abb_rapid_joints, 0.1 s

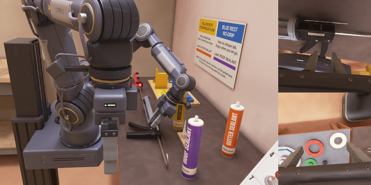R joints 20 -8 -36 83 -15 87 -58, 182 -568 316, 0 0 -100, 0 100 0, 110. L joints -22 61 19 79 -14 83 53, 357 -62 85, -53 7 -84, 1 -100 -9, 33. Torso joints 538. Base. Camera 189 -927 559, 11 93 -36, 99 -10 4
T_ROB_R: MoveAbsJ [20.3,-7.8,-36.2,82.6,-15.4,86.6,-58.3], vmax, fine, tool0;
T_ROB_R: g_MoveTo 110.0;
T_ROB_L: MoveAbsJ [-21.8,61.0,19.1,79.3,-14.4,82.5,52.8], vmax, fine, tool0;
T_ROB_L: g_MoveTo 33.4;
Set_torso [537.6];
Set_base [0.0,0.0,0.0];

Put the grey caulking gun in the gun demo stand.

T_ROB_L: MoveAbsJ [-21.8,61.2,19.0,80.4,-14.5,81.3,53.0], vmax, fine, tool0;
Set_base [-0.1,0.0,0.0];
